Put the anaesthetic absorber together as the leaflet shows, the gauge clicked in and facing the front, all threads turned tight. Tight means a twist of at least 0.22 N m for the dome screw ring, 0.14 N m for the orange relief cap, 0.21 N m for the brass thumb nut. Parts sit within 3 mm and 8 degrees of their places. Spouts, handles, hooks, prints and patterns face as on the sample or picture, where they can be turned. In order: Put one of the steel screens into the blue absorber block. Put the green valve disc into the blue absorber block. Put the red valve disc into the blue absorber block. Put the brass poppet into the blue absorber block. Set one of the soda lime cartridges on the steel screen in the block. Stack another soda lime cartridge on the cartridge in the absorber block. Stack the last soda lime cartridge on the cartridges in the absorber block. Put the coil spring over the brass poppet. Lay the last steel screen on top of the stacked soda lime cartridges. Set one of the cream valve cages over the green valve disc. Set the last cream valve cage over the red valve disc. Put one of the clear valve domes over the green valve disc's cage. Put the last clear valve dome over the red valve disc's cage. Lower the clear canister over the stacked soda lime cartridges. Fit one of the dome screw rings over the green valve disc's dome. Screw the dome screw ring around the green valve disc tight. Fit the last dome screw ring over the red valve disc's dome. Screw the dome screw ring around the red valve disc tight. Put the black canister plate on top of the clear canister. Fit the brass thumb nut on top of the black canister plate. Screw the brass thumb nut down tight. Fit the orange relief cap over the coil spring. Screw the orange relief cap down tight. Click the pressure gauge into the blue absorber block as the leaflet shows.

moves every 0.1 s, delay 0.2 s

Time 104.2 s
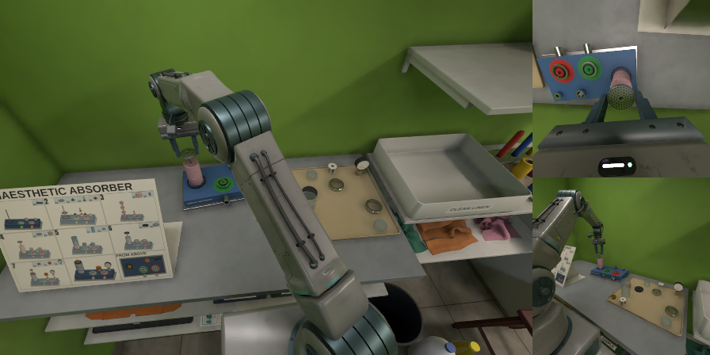C548 R435640392501600500403501475049e487563323

R501502500
R501502500
hold
hold
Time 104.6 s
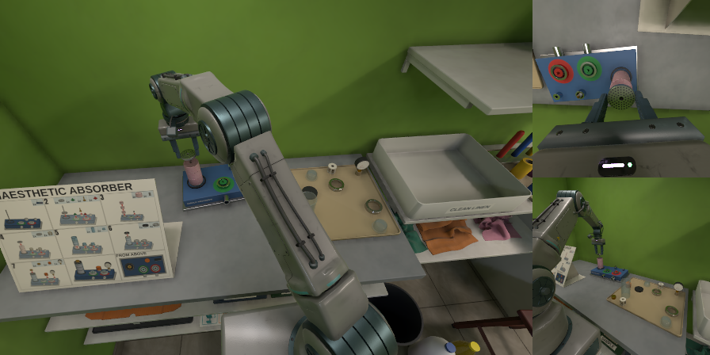C548 R435641392501600500403501475049e487563323

hold
R500504500497500499500
R500508500495500498500
R500514501495500499500
R500516500498500500500
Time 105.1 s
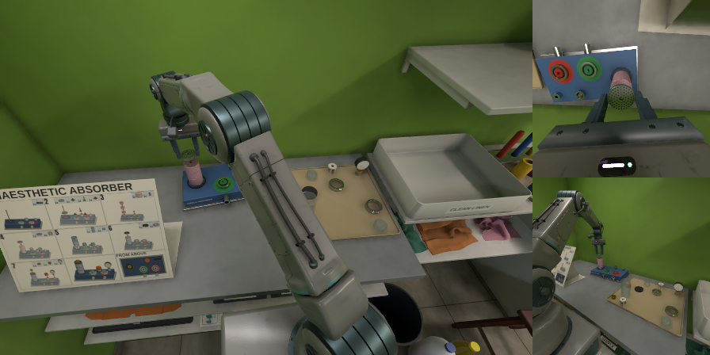C548 R435641392501600499403501475049e487564324

R500514501503500501500
R500510501506500501500
R500504501505500501500
R500501501
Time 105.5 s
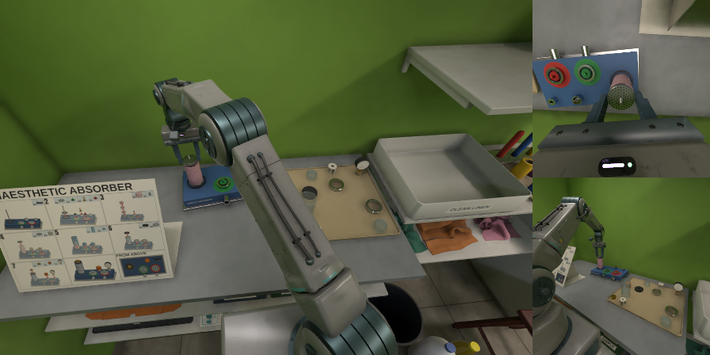C548 R435647392502600496403501475049e486567326

hold
hold
R500500501501500500512
hold
